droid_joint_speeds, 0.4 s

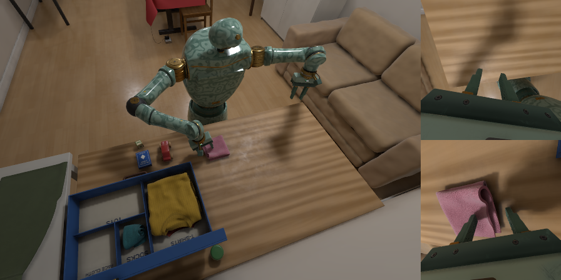R joints 110 53 -96 109 -106 85 27, 537 -190 783, 0 28 -96, 4 -96 -28, 63. L joints 126 70 -74 116 156 -135 81, 478 324 980, 15 -8 -99, -34 -94 2, 38. Torso joints 134. Base. Camera 1031 -356 1677, -51 20 -84, 31 95 4

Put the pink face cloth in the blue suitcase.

[0.00, -0.01, 0.01, -0.01, 0.01, 0.01, -0.01, 0.45, 0.00, 0.00, 0.00, 0.00, 0.00, 0.00, 0.00, 0.65, 0.000, 0.000, 0.000, 0.000]
